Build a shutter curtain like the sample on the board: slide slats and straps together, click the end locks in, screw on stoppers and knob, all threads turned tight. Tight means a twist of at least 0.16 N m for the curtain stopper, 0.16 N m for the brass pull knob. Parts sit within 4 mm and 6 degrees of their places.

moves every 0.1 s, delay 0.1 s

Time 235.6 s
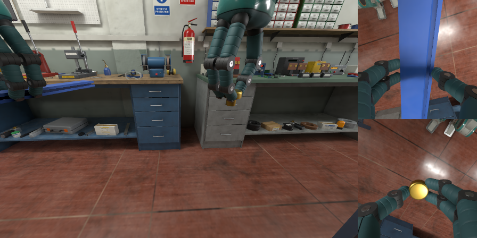C524 R523515304500600501418500442020t500481645i512519646m488518646e594468283 L429514303501600500404501528042t500529645i512470646m488470646e374467254 E500524

B539503476
B543503474
B546503473
B548503471
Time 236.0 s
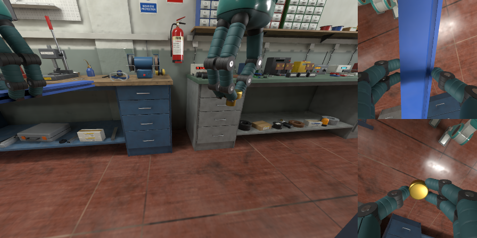C524 R523515304500600501418500442020t500481645i512519646m488518646e594468283 L429514303501600500404501528042t500529645i512470646m488470646e374467254 E500524

B551503469
B554503467
B556503466
B558503465
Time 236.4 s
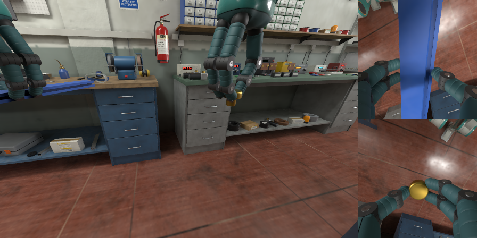C524 R523515304500600501418500442020t500481645i512519646m488518646e593468281 L429514303501600500404501528042t500529645i512470646m488470646e374467249 E500524

B561503463
B564503462
B566503461
B567503459
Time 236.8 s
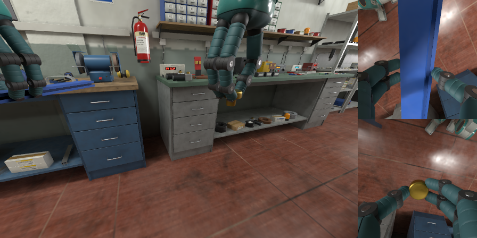C524 R523515304500600501418500442020t500481645i512519646m488518646e594468283 L429514303501600500404501528042t500529645i512470646m488470646e374467254 E500524

B568503458
B570503458
B571503457
B572504456
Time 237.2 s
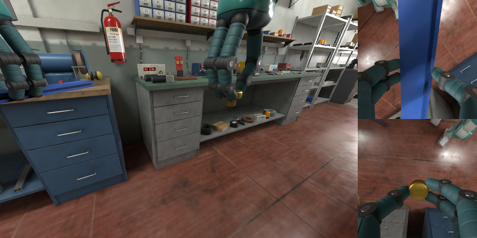C524 R523515304500600501418500442020t500481645i512519646m488518646e594468283 L429514303501600500404501528042t500529645i512470646m488470646e374467254 E500524

B573504456
B575503456
B575503455
B574503455
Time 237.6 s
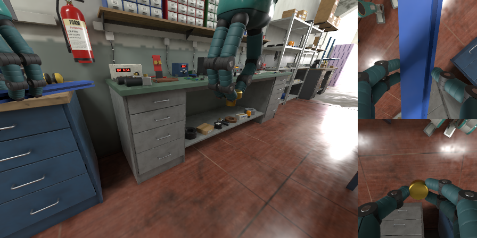C524 R523515304500600501418500442020t500481645i512519646m488518646e593468281 L429514303501600500404501528042t500529645i512470646m488470646e374467248 E500524

B574503455
B575503455
B574504455
B574504455
